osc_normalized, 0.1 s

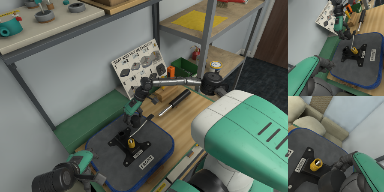R 514 14 249, -1 -2 -100, 20 98 -2, 44, tips 15 13 124, 24 73 125, 5 71 125, -10 42 56, -22 42 51. L 343 338 418, 1 0 -100, -70 71 -1, 96, tips 15 12 123, 21 -106 124, 4 -106 125, -13 -107 122, -28 -104 102. Base. Camera -8 368 1027, 55 -46 -69, -69 -72 -8

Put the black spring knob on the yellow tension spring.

[-0.047, 0.119, 0.034, 0.004, -0.004, 0.076, 0.39, 0.000, 0.000, 0.000, 0.000, 0.000, 0.000, 0.000, 0.000, 0.000, 0.000, 0.000, 0.000, 0.000, 0.000, 0.000, 0.000, 0.000, 0.000, 0.000, 0.000, 0.000, -1.00, 0.000, 0.000, 0.000, 0.000, 0.000, 0.000, 0.000, 0.000, 0.000, 0.000, 0.000, 0.000, 0.000, 0.000, 0.000, 0.000, 0.000, 0.000]
